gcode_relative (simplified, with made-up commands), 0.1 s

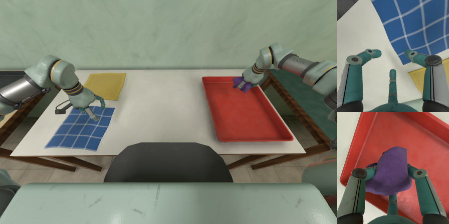R 630 -461 117, 29 -15 -95, -96 -4 -28, 27, tips 0 -25 147, 17 8 147, -17 9 147. L 418 361 130, 0 0 -100, 0 100 0, 60, tips 0 38 147, 33 -19 146, -33 -19 147. Base. Head 0 54. Camera 98 0 587, 58 0 -82, 0 -100 0

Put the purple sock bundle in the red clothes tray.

T1 G91 G1 X4.6 Y-15.7 Z-16.8 A0.0 B0.0 C0.0 S11.8
T2 G91 G1 X0.0 Y-0.4 Z0.1 A0.0 B0.0 C0.0 S60.0
